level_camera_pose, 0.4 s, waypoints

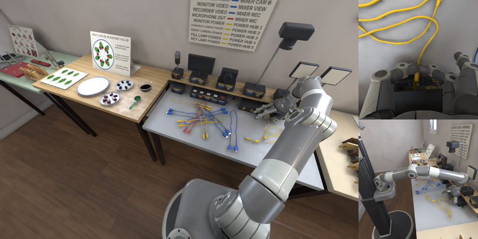R 624 678 537, -25 97 -8, -94 -22 25, 0, tips 0 -12 159, 30 96 175, 0 9 161, -30 96 176. Base. Head 16 52. Camera 700, 0 79 62, 100 0 0
R656669384475597492406478525000t500500500i500500500m500500500r500500500 B500500500 E500500

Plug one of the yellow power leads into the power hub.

R656669387475596492405478524000t500522484i500499501m500467473
